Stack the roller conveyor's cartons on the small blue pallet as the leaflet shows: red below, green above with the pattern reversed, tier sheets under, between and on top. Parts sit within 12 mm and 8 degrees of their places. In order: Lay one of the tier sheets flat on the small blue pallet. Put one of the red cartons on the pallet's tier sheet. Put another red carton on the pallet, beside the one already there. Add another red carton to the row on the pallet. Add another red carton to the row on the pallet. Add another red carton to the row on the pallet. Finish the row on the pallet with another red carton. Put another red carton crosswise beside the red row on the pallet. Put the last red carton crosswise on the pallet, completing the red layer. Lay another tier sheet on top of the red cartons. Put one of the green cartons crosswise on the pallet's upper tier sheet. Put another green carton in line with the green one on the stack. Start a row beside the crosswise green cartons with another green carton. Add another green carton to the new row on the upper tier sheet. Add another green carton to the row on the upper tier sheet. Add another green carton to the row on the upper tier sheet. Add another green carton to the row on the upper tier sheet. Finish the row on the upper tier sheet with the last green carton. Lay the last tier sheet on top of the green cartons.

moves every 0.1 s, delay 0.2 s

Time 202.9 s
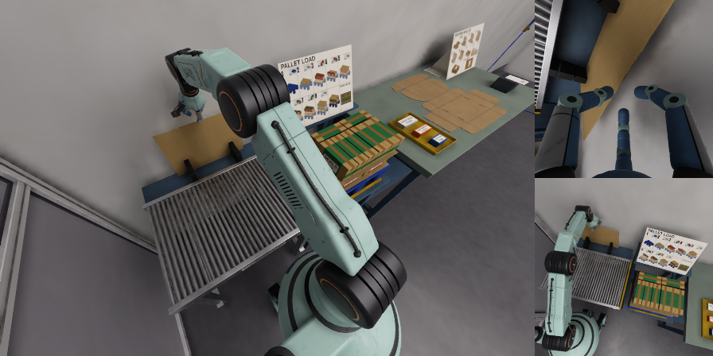C555 R428621417478591536453457577035t500475647i522513647m478512646e496550327 E469555

hold
R501509501
R501517500t500505500i495497500m505498500
R501522500i491495500m509495500
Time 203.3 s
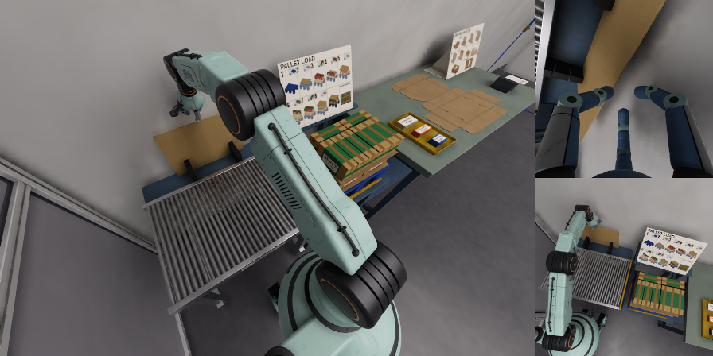C555 R427621417477590537453456577035t500475647i522513647m478512646e495551327 E469555

R501523500t500505500i496497500
R500522500t500505500i495497500m504498500
R500518500t500505500m502499500
R500510500t500506497i491495496m507496496
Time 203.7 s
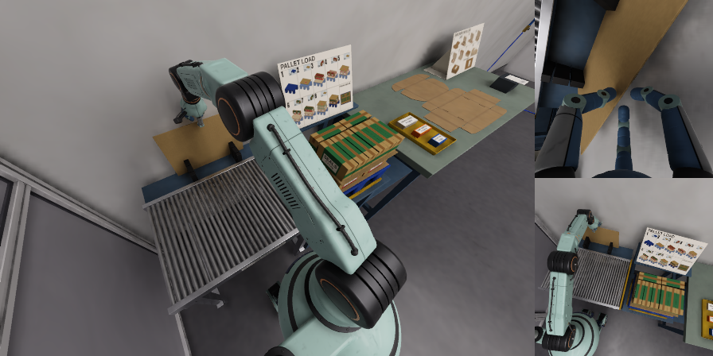C555 R428629418477590537453456577022t500479647i516509647m484509647e495553328 E469555

R500503500t500501500i498499500m501500500
Rt500507497i491495495m509495496
Rt500513494i485491490m515491491
Rt500521488i475486481m525485481
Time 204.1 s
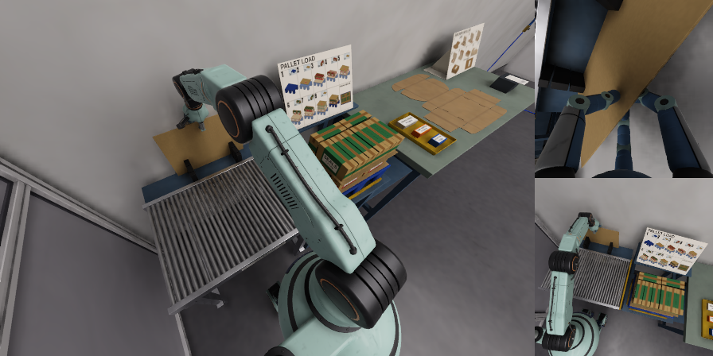C555 R428634418477590537453456577010t500485645i511506645m489506645e495554329 E469555

Rt500521487i477486481m523486481
hold
hold
R500492500
R500482500
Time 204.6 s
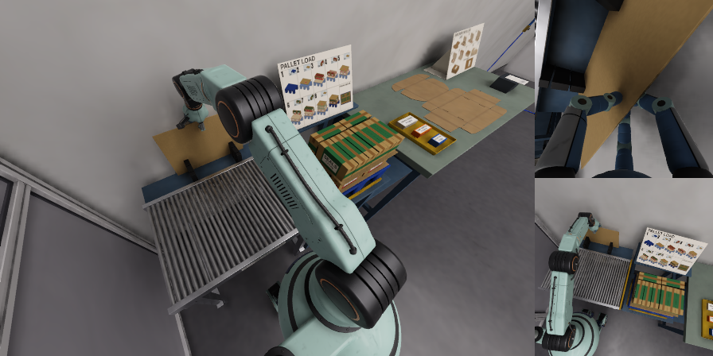C555 R428634417477590537453457577001t500489644i506505643m495504643e494555329 E469555

R500469500
R500460500
R500456500
R501455500
